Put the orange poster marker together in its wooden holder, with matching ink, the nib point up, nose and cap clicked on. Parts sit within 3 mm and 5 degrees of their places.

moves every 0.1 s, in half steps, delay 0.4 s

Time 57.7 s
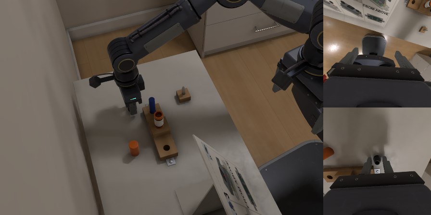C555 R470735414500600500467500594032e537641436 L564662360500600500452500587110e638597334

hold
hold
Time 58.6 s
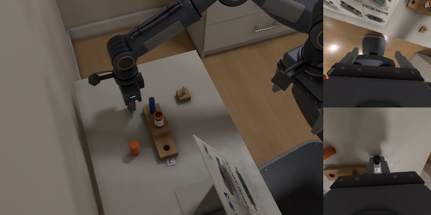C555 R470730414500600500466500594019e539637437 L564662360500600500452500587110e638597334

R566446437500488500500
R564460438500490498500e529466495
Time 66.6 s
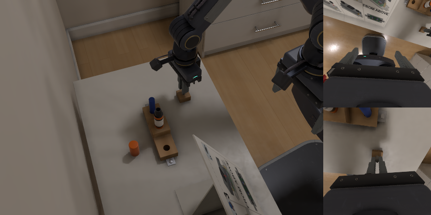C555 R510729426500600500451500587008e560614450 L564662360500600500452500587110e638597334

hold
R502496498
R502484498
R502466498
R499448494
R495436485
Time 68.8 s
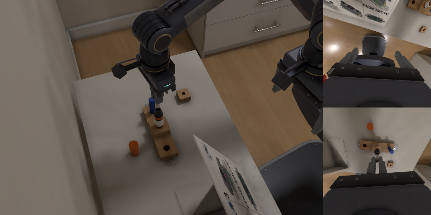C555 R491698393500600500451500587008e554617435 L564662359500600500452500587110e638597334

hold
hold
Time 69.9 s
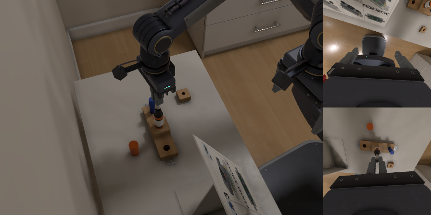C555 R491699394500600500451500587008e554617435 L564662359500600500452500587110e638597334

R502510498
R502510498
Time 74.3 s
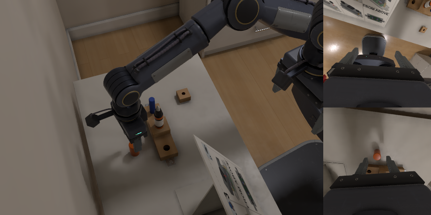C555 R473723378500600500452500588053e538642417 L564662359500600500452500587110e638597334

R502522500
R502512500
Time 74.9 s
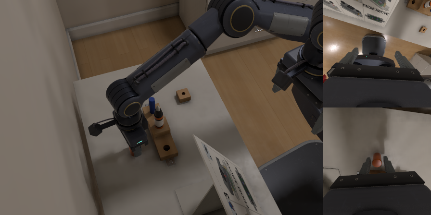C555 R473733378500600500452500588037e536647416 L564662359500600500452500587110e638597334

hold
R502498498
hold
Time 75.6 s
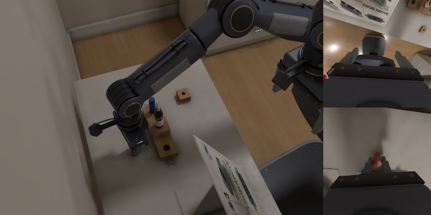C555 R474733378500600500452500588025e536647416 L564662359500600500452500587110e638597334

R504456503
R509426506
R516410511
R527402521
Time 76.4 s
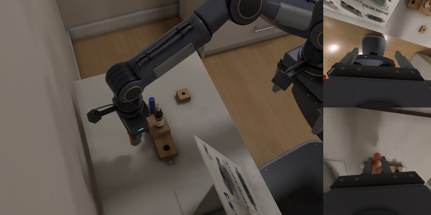C555 R475717379500600500452500588025e539639419 L564662359500600500452500587110e638597334

R547444541e540454538
R535470531502498498500e528470527
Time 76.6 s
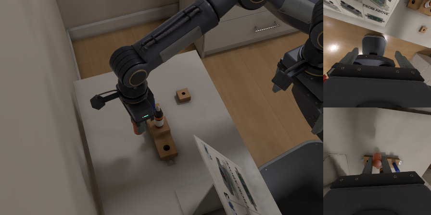C555 R481706384500600499452500588025e545628425 L564662359500600500452500587110e638597334

R523494518
R513510508
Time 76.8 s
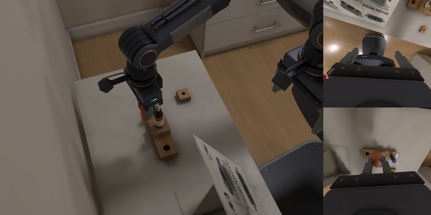C555 R485699388500600500452500588025e548624428 L564662360500600500452500587110e638597334

R506512503
R504508501
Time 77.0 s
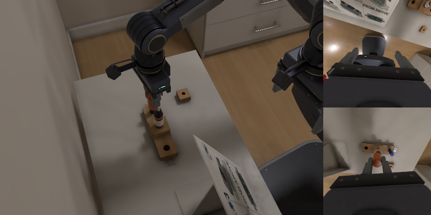C555 R489694392500600500452500588025e553618433 L564662359500600500452500587110e638597334

hold
hold
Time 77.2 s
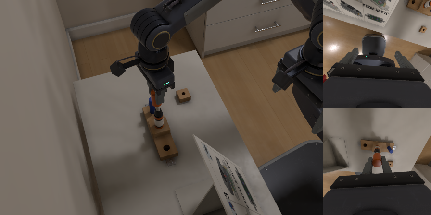C555 R491695394500600501451500587025e555616435 L564662359500600500452500587110e638597334

hold
hold
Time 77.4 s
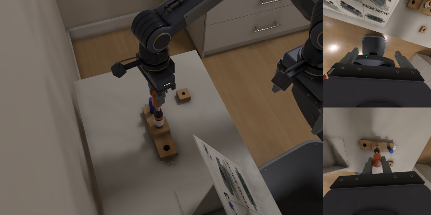C555 R491696394501600501451500587025e554617435 L564662359500600500452500587110e638597334

R502508498
R504522499
R504534501
R502536500
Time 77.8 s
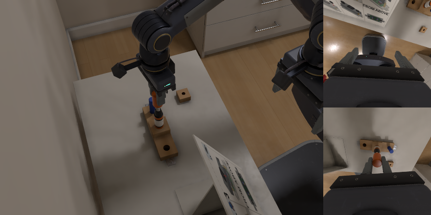C555 R491697394501600501451500587025e554616435 L564662359500600500452500587110e638597334

R502532500
R502526498
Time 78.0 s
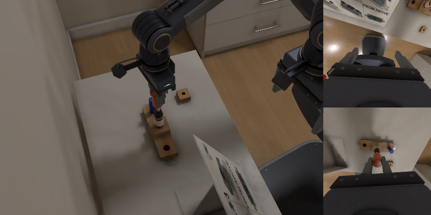C555 R491698394501600501451500587025e554617435 L564662359500600500452500587110e638597334

R502518498
R502514498
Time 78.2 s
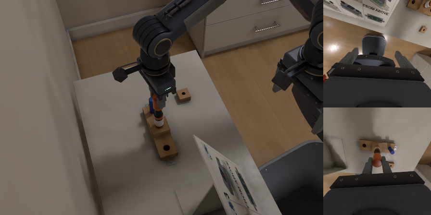C555 R491702394501600501451500587025e553618434 L564662359500600500452500587110e638597334

R502512500
R504514501
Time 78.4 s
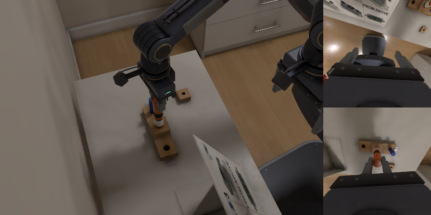C555 R491704394501600501451500587025e553618434 L564662359500600500452500587110e638597334

R504516501
R504520501
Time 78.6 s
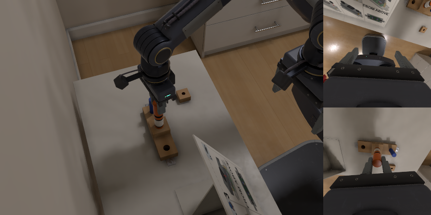C555 R491707394501600501451500587025e552619434 L564662359500600500452500587110e638597334

hold
hold
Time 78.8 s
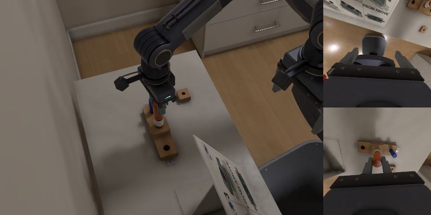C555 R491708393500600500451500587025e552619434 L564662359500600500452500587110e638597334

R504510501
R504500501
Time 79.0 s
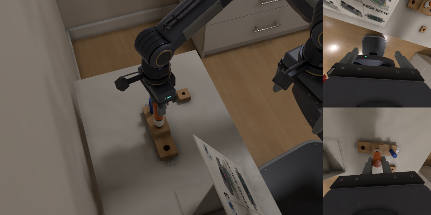C555 R491708393500600500451500587025e551620434 L564662359500600500452500587110e638597334

hold
R504498501
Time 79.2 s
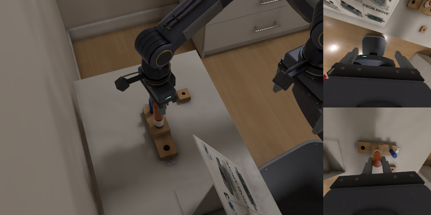C555 R491708393500600500451500587025e551620434 L564662359500600500452500587110e638597334

hold
hold
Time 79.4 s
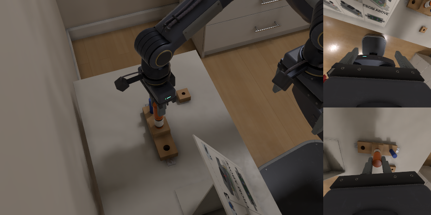C555 R491708393500600501451500587025e551620434 L564662359500600500452500587110e638597334

hold
hold
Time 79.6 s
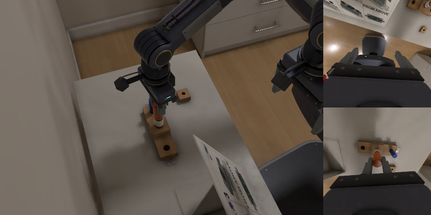C555 R491708393500600500451500587025e552620434 L564662359500600500452500587110e638597334

R504500501
R504500503
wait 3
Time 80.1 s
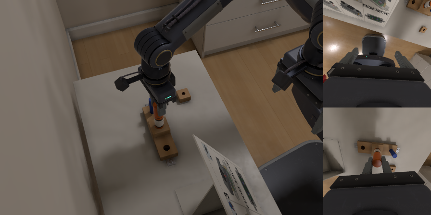C555 R491708393500600500451500587025e552619434 L564662359500600500452500587110e638597334

R502500500500500500514
hold
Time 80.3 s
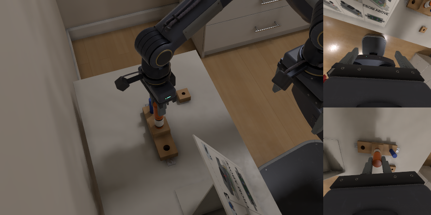C555 R491708394500600500451500587025e552619434 L564662359500600500452500587110e638597334

hold
hold
hold
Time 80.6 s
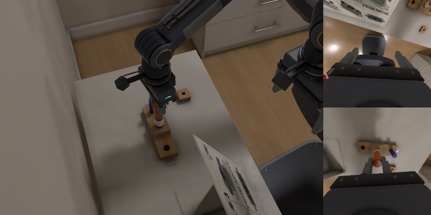C555 R491708394500600500451500587025e552619434 L564662359500600500452500587110e638597334

hold
hold
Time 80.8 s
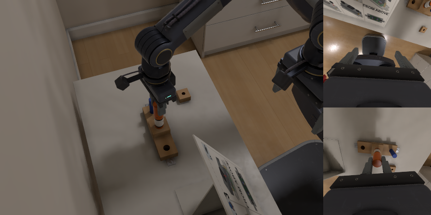C555 R492708394500600500451500587031e552619434 L564662359500600500452500587110e638597334

hold
hold
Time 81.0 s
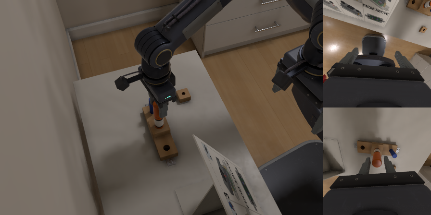C555 R491708394500600500451500587039e552619434 L564662359500600500452500587110e638597334

hold
hold
R502498498
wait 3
R502482500
R504462501500500500530
R510440502
R522428504
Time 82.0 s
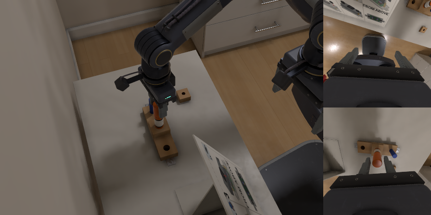C555 R491708394500600500451500587039e552619434 L564662359500600500452500587110e638597334

R546426514
R569434523
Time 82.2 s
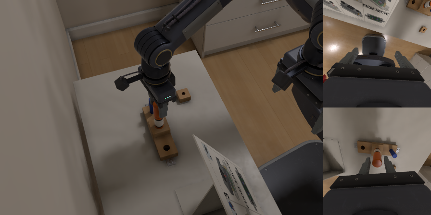C555 R491707394500600500451500587039e552619434 L564662359500600500452500587110e638597334

R577442524
R569456521
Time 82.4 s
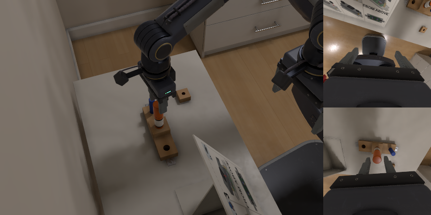C555 R492702394500600500451500587039e554617435 L564662359500600500452500587110e638597334

R550480515
R531500510
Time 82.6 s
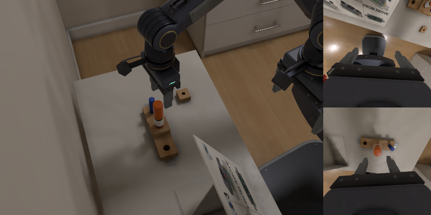C555 R496694395500600500451500587062e558613437 L564662359500600500452500587110e638597334

R514508503
hold
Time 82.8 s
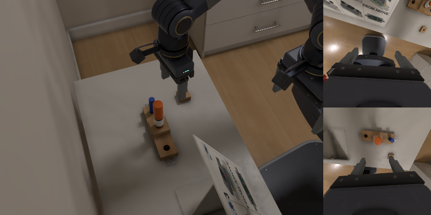C555 R505687398500600500451500587069e568606443 L564662360500600500452500587110e638597334

hold
hold
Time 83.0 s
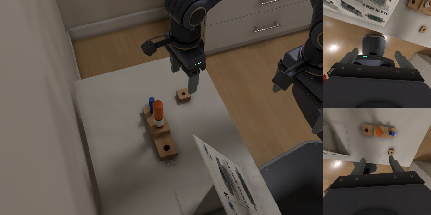C555 R510686400500600500451500587069e571605444 L564662359500600500452500587110e638597334

hold
hold
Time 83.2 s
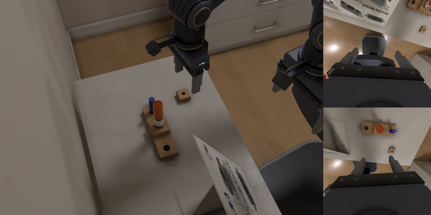C555 R510687400500600500451500587069e571605444 L564662359500600500452500587110e638597334

hold
hold
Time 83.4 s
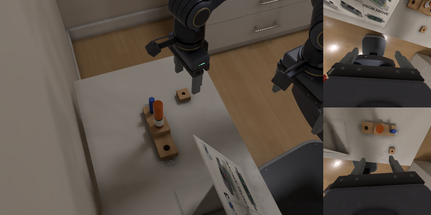C555 R510687400500600500451500587069e571605444 L564662359500600500452500587110e638597334

hold
hold
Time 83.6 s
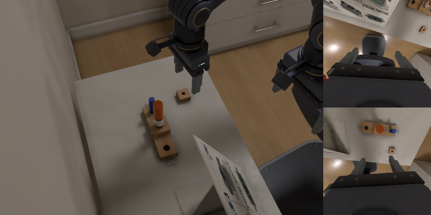C555 R510687400500600500451500587069e571605444 L564662359500600500452500587110e638597334

hold
hold
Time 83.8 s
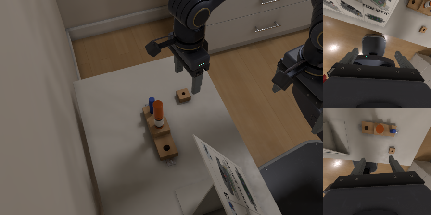C555 R510687400500600500451500587069e571605444 L564662359500600500452500587110e638597334

hold
hold
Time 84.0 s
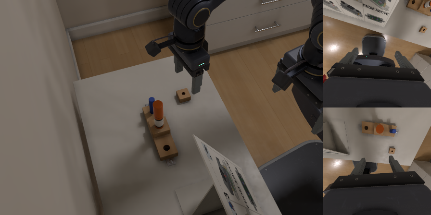C555 R510687400500600500451500587069e571605444 L564662359500600500452500587110e638597334

done
